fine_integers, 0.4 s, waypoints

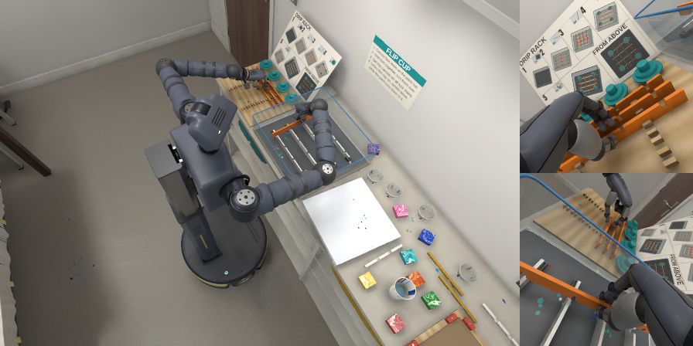R 555 123 70, 1 0 -100, 9 100 0, 1, tips 15 36 124, 24 51 126, 6 54 125, -10 43 56, -22 42 51. L 514 426 49, 26 -1 -97, -97 3 -26, 13, tips 15 -33 124, 24 -61 125, 6 -61 125, -10 -40 66, -21 -39 60. Base. Camera -105 -642 1274, 24 43 -87, 87 -50 0
55488,12299,6992,1481,31311,39,144,1520,3634,12434,2367,5132,12591,593,5425,12540,-970,4295,5575,-2184,4154,5084,51372,42628,4858,-20482,21202,-2759,1304,1516,-3273,12417,2388,-6056,12520,608,-6099,12492,-955,-4040,6611,-2147,-3912,5961,0,0,0

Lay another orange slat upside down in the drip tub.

55353,12445,6088,2399,31148,63,0,1996,5018,11952,2266,4808,12344,608,5029,12306,-979,4318,5559,-2114,4074,5159,51399,42660,3397,-20469,21206,-2771,341,1516,-3773,12417,2396,-5492,12532,609,-5699,12492,-960,-4053,6615,-2140,-3925,5968,0,0,1
